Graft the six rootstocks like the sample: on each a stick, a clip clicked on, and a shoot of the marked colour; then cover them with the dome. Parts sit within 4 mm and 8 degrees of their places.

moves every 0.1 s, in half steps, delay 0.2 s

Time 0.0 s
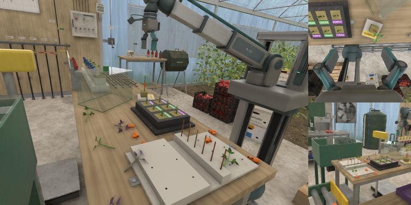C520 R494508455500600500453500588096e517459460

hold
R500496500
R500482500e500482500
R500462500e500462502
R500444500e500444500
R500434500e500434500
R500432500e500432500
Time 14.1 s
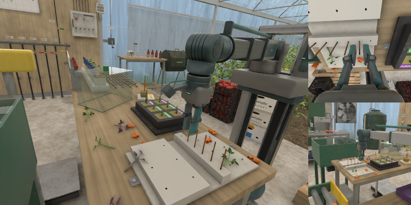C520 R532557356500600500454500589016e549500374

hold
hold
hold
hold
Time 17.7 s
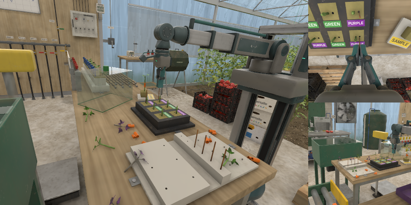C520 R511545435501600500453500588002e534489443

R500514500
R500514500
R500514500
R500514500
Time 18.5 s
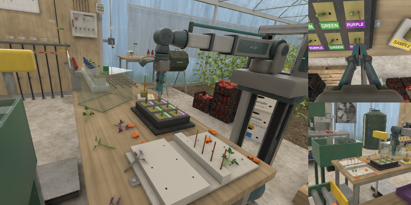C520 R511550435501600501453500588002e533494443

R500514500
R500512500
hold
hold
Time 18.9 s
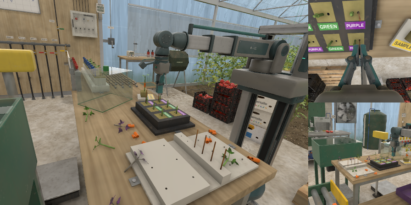C520 R511552435501600501453500588002e533495443

hold
hold
R500500500500500500510
hold
hold
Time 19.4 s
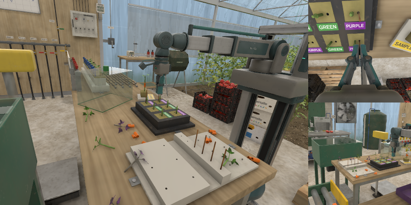C520 R511553435501600501453500588002e533496443

hold
hold
hold
hold
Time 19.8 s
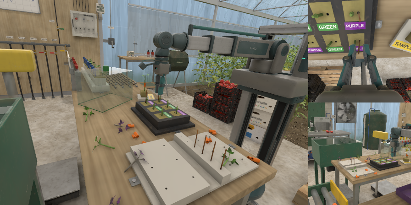C520 R511553435501600501453500588016e533496443

R498470498
R495440493502498500500
R495422477
R500422456504496499500
R509438427504496499500
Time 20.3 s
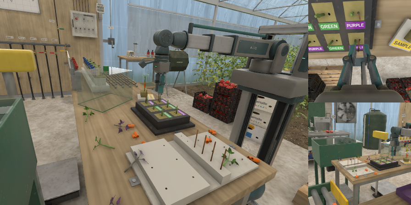C520 R510547434501600501453499588016e533490442

R519458398
R528478373502496498500
R538496356
R543506348
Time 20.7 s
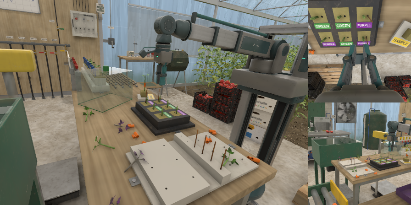C520 R512538422502600504451498587016e534483428

R546510345498500500500
R546510343
R546512343496500499500
R548514343
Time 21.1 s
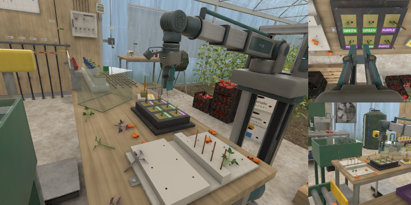C520 R519539398502600504450498587016e539484407

R550516345496502499500
R552522347496504501500
R551526353496504501500
R547534367496504503500
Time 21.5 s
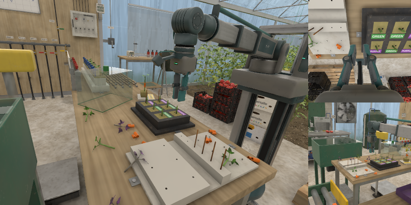C520 R527541374502600503451499587016e545486386

R541538384496504503500
R528530421496504501500
R515518458
hold
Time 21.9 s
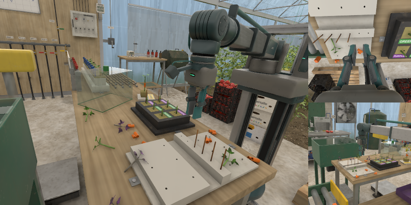C520 R534546353500600501453499588016e552491369

R502502496
hold
hold
R500518500
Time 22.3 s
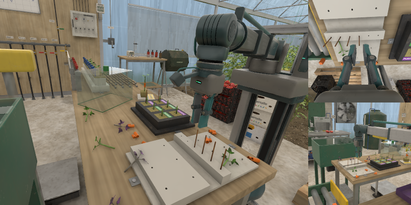C520 R535548349500600500454500589016e552491368

R500538500500500502500
R500554500
R500554500
R500540500
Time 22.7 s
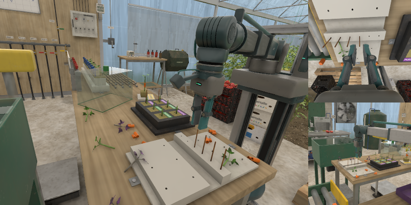C520 R536551349500600500454500589016e553495368

hold
hold
R500502498500500500484
hold
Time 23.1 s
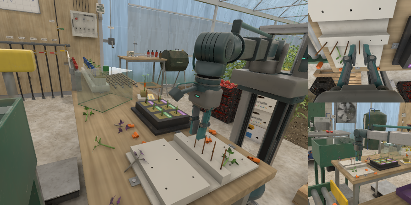C520 R536557349500600500454500589016e553500368

hold
R500500500
hold
hold
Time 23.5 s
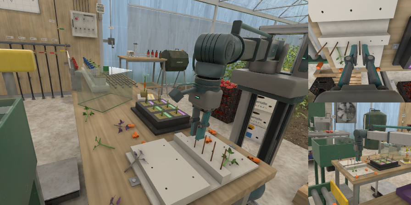C520 R536557349500600500454500589002e553500368

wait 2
R500474500
R500450500
R500430502
R497428508502498502500
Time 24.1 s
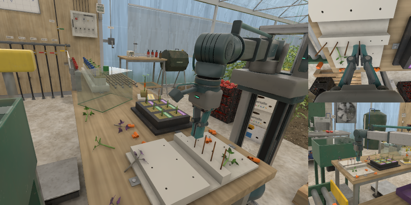C520 R535556349500600500454500589002e553497368

R485436520503498506500
R471448539506498513500
R452464564510498517500
R436478589511500522500
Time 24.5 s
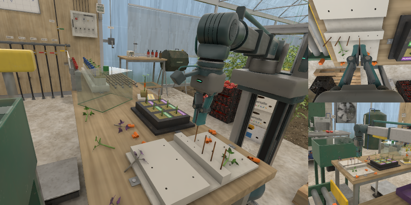C520 R535546350499600500453499588002e553490369

R422488609512500520500
R414492620510502517500
R411494626508504515500
R411494628508506513500
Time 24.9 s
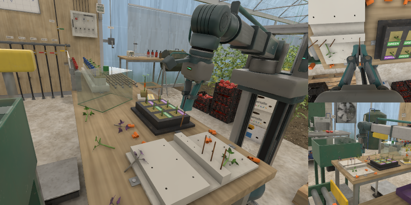C520 R524541365487599506453489588002e548486381

R415494628
R419494629505504505500
R435500629499502494500
R454508627492500485500
